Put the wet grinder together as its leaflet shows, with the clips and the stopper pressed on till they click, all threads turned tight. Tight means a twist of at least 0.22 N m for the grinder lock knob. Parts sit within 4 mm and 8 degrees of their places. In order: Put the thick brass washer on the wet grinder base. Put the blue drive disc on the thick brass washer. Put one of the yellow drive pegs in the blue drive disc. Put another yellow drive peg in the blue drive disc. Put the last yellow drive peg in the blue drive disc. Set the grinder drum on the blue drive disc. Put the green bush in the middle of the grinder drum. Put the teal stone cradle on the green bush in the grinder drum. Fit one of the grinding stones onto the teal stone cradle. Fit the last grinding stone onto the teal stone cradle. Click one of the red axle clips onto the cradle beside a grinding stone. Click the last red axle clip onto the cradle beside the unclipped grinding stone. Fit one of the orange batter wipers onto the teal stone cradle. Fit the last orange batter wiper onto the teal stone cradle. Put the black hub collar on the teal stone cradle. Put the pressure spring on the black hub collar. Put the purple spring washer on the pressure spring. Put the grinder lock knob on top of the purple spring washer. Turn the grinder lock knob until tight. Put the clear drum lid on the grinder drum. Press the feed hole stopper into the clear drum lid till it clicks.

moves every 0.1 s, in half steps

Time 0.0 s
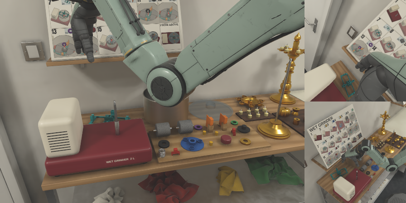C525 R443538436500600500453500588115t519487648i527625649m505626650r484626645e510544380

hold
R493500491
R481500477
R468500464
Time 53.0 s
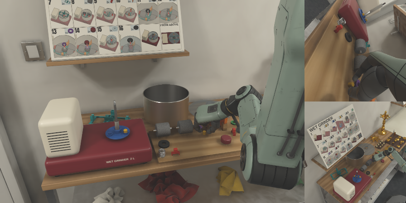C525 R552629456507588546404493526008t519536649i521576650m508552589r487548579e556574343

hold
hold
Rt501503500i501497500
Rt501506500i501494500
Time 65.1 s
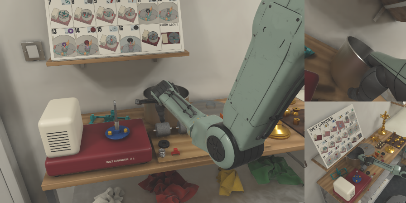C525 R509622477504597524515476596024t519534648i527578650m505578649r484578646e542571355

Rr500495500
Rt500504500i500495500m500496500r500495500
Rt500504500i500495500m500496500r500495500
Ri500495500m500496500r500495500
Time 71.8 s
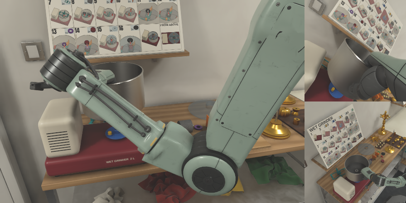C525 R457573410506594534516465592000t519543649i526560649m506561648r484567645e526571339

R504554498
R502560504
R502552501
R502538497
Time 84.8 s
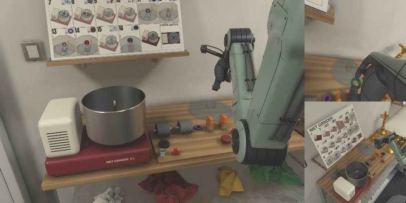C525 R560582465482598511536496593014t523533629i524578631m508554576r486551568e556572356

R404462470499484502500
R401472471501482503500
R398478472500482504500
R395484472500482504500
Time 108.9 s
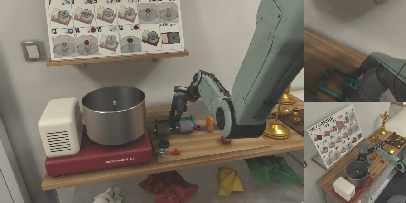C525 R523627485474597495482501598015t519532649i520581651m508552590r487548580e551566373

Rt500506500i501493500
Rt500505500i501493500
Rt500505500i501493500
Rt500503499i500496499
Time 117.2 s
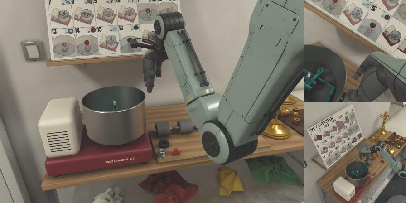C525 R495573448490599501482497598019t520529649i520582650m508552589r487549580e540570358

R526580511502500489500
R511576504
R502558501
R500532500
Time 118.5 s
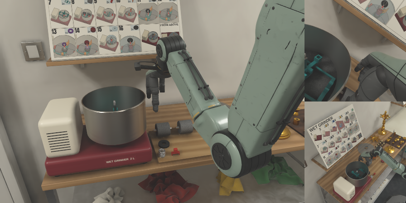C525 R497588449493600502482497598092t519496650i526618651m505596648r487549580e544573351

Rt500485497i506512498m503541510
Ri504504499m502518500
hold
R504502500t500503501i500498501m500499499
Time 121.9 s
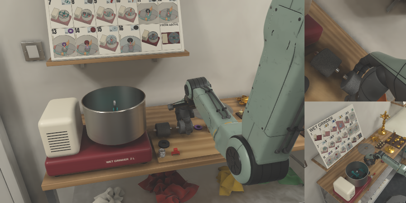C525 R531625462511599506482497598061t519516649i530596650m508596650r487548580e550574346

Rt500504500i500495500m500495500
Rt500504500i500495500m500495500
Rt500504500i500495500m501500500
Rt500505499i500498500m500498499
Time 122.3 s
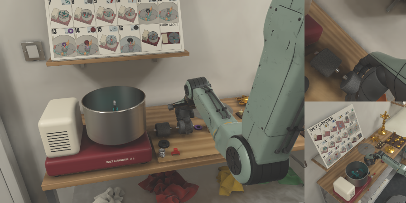C525 R531625462511599506482497598055t519518649i530592650m508592650r487548580e550574346

Rt501517497i500493499m500492498r500500497
Rt502529494i499487498m499486497r500500496
Rt503531493i499485497m499485496
Rt503532493i498483497m499483496r500500496
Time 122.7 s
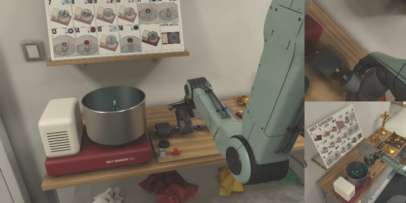C525 R531625462511599505482497598052t519521648i531591650m508592649r487548576e550574345

hold
Rr500500497
Rt503533492i499484497r500501497
hold
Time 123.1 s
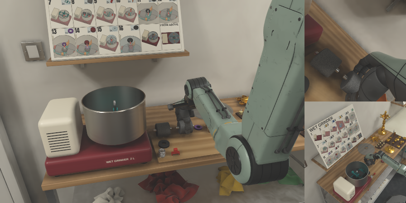C525 R531625462511599506482497598051t520520649i530590650m508591650r487549572e550574346

Rr500501497
hold
Rr500501497
R500496500500498500500
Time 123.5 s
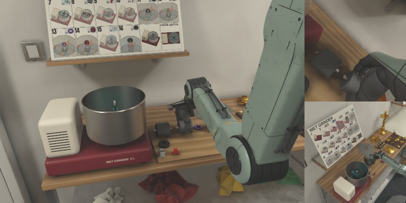C525 R531625462511599506482497598051t520520649i530591650m508591650r487550569e550574346

R500480500
R498458499t502533492r500501499
R493434496
R486418492
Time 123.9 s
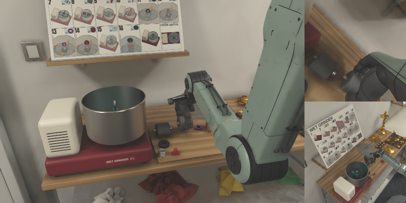C525 R531617462511599506481497598051t520520649i530591650m508591650r487551567e550574346

R479406488
R473400484
R468398483
R466398482
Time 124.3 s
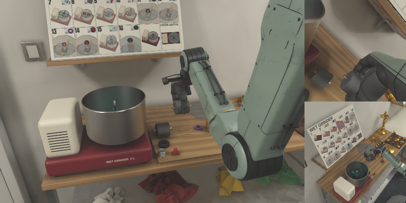C525 R525597458511599506481496598051t520520649i530591650m508591650r487551567e548573349

R460400481
R452404478
R440414476
R428424476
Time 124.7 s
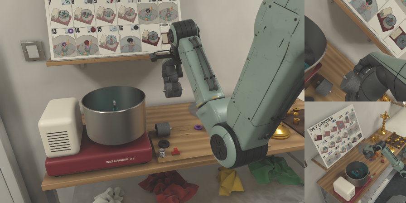C525 R515576454511599506481496598051t520520649i530591650m508591650r487551567e543571357

R416440473
R405454471
R401470471
R401482471
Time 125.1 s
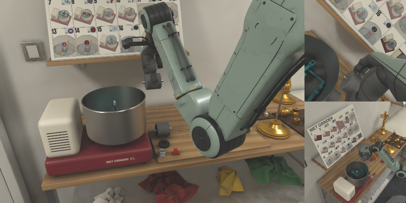C525 R495566447511599506481496598051t520520649i530591650m508591650r487551567e533568362

R400490473
R398496472
R399502470500498500500
R402506469
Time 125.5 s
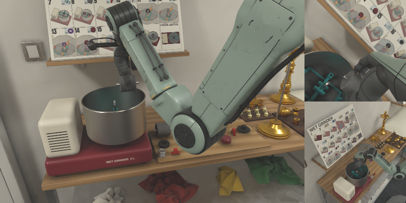C525 R472566441512599506481497598051t520520649i530591650m508591650r487551567e522565362

R402512469
R408518471
R428520476
R452514483
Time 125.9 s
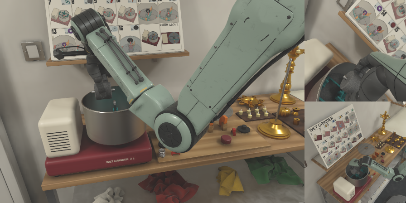C525 R452570435512599506481497598051t520520649i530591650m508591650r487551567e513562360

R477506491
hold
hold
R501498498
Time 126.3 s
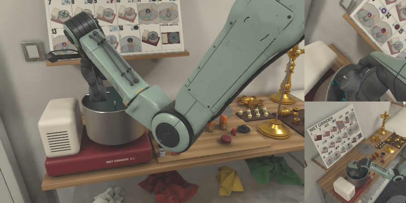C525 R450571434512599506480497598051t520520649i530591650m508591650r487551567e512562360

hold
R500508500
R501528503500504496500
R502550504500506496500
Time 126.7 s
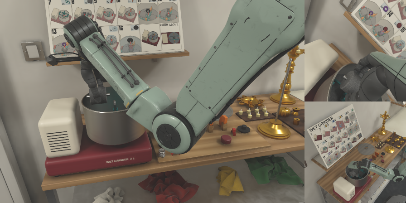C525 R449575434513599506482497598051t520520649i530591650m508591650r487551567e512562359

R502562501
R501560498
R501544498
R501532498
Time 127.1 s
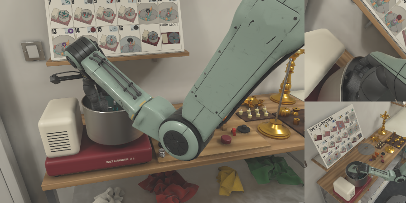C525 R450588434514599505483497598051t520520649i530591650m508591650r487551567e516565356

R500526500
R500526500t501533492
R500524500
R501522498
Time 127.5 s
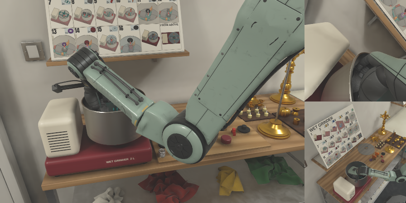C525 R450594434514599506483497598051t519520649i530590650m508591650r487551567e518566355

R501520498
R501514498
hold
hold
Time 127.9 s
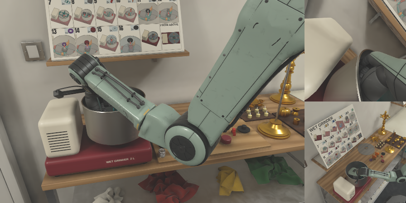C525 R450598434514599506483497598051t519520649i530590650m508591650r487551567e519566354

R500500500
hold
R500502500t501517497i499492499m500492498
Rt501500500i500500501m500499500
Rt500499500i500501500m500501500
hold
Rt500501500i500501500m500501500
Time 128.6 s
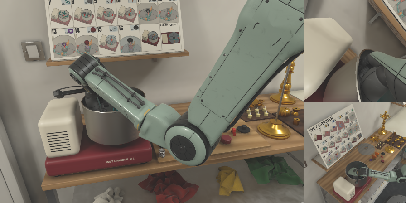C525 R450598434514599506483497598055t518518649i530592650m508593650r487551567e519566354

Rt501500500i500501500m500501500
Rt501496500i500505500m500505500r500500501
Rt501493500i500507500m500508500r500498506
Rt500495500i500505500m500505500
Rt500499500r500499506
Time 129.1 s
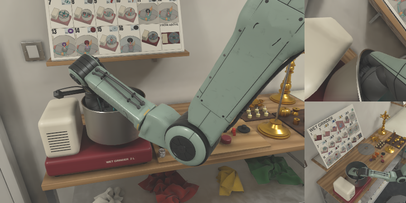C525 R450598434514599506483497598068t519512649i530599650m508600650r487549572e519566354

R500486500m500499500r500499507
R500462500
R502444501r500499504
R504434500
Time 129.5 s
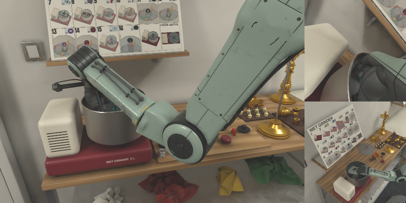C525 R450591434513599506483496598066t519513649i530599650m508599650r487548579e517565356

R521430501r500500501
R547430500501500498500
R569436506t500498500i500502500m500502500
R584446515502498501500
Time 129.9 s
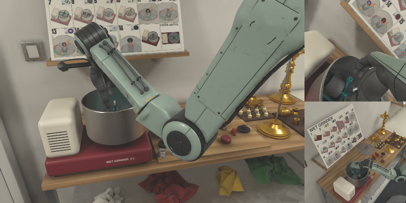C525 R459576435514599507483496598067t519513649i530599650m508599650r487548580e519565357

R592460525501494503500
R597474532502492504500
R597486537501492505500
R596496539503492507500
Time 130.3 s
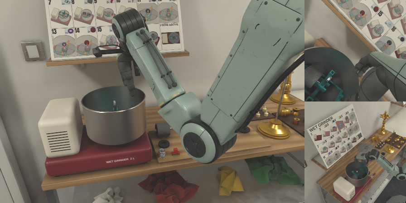C525 R480569442509599509477494597070t519512649i530601650m508600650r487548580e529569358

R594514538503494507500
R586538535503496507500
R575558531502500504500
R565574525502502504500
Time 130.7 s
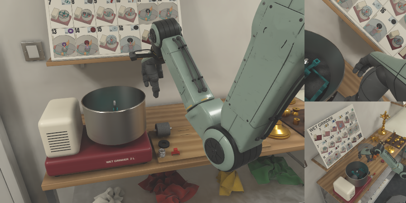C525 R499577450504599511474491596070t519512649i530601650m508601650r487548580e541572353

R553586520502504504500
R544592517503506502500
R537596515503506502500
R530596513503506502500
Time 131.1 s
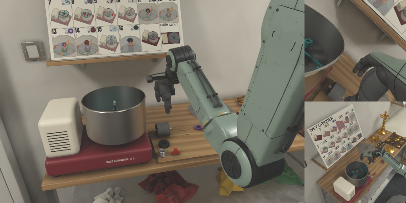C525 R510597454502599512478489597070t519511649i530601650m508601650r487548580e548574344

R523584509502506501500
R516566505502506501500
R510542503
hold
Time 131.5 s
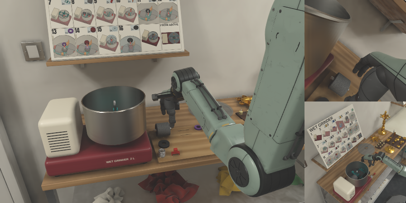C525 R514611456501599512482488598070t519511649i530601650m508601650r487548580e550575340

R500502500
hold
hold
R478510506
R462520510
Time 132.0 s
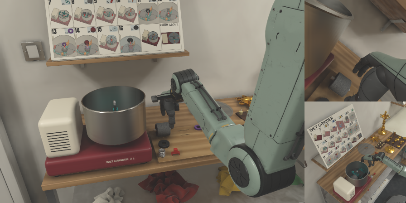C525 R512612456501599513482488598070t519511649i530601650m508601650r487548580e550575340

R467528508
R481532508
R493534503
R498534499
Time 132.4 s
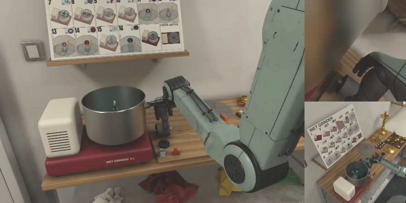C525 R507619458501599513482488598070t519511649i530601650m508601650r487548580e548574342

R501532498
R501530498
R500518500
hold
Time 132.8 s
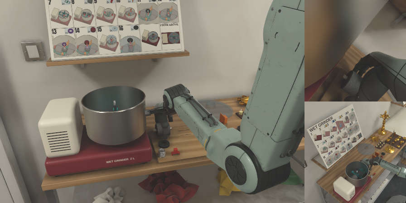C525 R507626457501599513482488598070t519511649i530601650m508601650r487548580e549574342

hold
Rt500502500i500499500m500498500
Rt500505500i500495500m500495500
Rt500505500
Rt500505500i500495500m500495500
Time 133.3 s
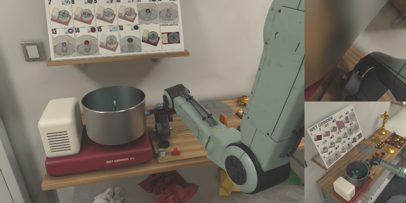C525 R507625457501599513482488598062t519515649i530597650m508597650r487548580e549574342

Rt500504500i500495500m500495500
Rt500504500i500495500m500495500
Rt500504500i500495500m500495500
Ri500498499m500498499
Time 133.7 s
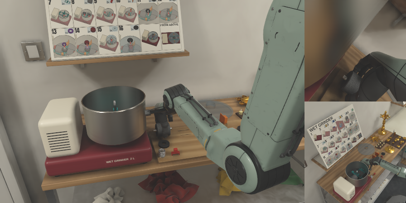C525 R507625457501599513482488598055t519518649i530592650m508592650r487548580e549574342

Rt501517498i500493499m500493498r500500497
Rt502529494i499488498m500488496r500500496
Rt503532493i499485498m500485496
Rt503532492i498483497m500483495r500500496
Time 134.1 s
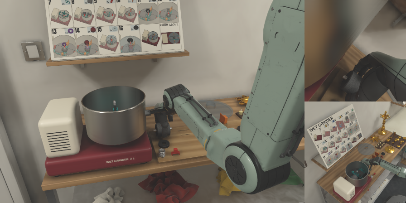C525 R507625457501599513482488598052t520521649i531592650m508592650r487548576e549574342

hold
Rr500500497
Rr500501497
hold
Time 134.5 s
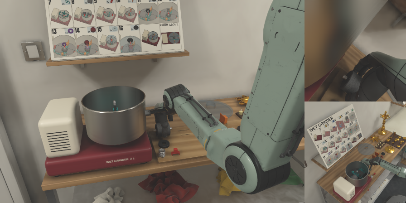C525 R507625457501599513482488598051t520521649i530591650m508591650r487549572e549574342

Ri499483497r500501497
hold
Rr500501497
R500496500
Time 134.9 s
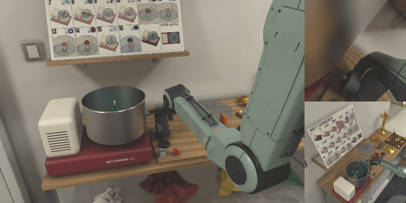C525 R507625457501599513482488598051t520521649i531591650m509591650r487550568e549574342

R500480500
R499456497r500501499
R499434495
R499418490
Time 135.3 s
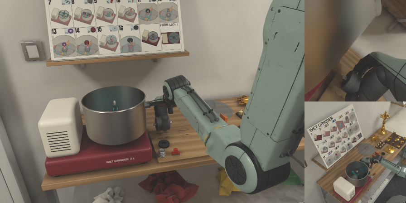C525 R507615457501599513482488598051t520520649i531591650m509591650r487551567e549574342

R496406484
R494398478
R496396476
R494396478
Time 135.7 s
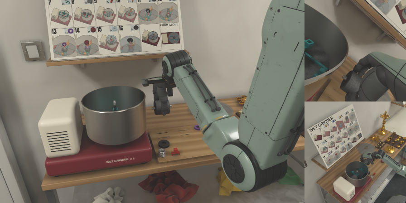C525 R506593452501599513482487597051t520520649i531591650m509591650r487551567e548574343

R490396478
R484396476
R469400477498502499500
R454410479
